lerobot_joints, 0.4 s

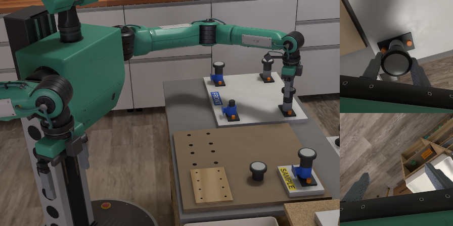R joints 7 110 8 109 114 -97 21, 423 -511 331, 0 0 -100, 0 100 0, 110. L joints 79 58 -74 68 -98 93 -168, 666 537 112, 0 0 -100, -5 100 0, 54. Torso joints 544. Base. Camera 1037 -1128 942, -42 77 -48, 89 46 -5
{"right_j1.pos": 7.3, "right_j2.pos": 110.3, "right_j3.pos": 7.8, "right_j4.pos": 109.2, "right_j5.pos": 114.3, "right_j6.pos": -97.1, "right_j7.pos": 20.8, "right_grip.pos": 100, "left_j1.pos": 78.6, "left_j2.pos": 57.8, "left_j3.pos": -74.4, "left_j4.pos": 68.3, "left_j5.pos": -97.8, "left_j6.pos": 93.1, "left_j7.pos": -167.8, "left_grip.pos": 49, "t1.pos": 543.5, "forward.pos": 0.0, "left.pos": 0.0, "turn_left.pos": 0.0}

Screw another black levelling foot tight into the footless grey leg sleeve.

{"right_j1.pos": 7.3, "right_j2.pos": 110.3, "right_j3.pos": 7.8, "right_j4.pos": 109.2, "right_j5.pos": 114.3, "right_j6.pos": -97.1, "right_j7.pos": 20.8, "right_grip.pos": 100, "left_j1.pos": 78.4, "left_j2.pos": 58.0, "left_j3.pos": -74.2, "left_j4.pos": 68.3, "left_j5.pos": -97.6, "left_j6.pos": 92.8, "left_j7.pos": -165.5, "left_grip.pos": 62, "t1.pos": 543.5, "forward.pos": 0.0, "left.pos": 0.0, "turn_left.pos": 0.0}
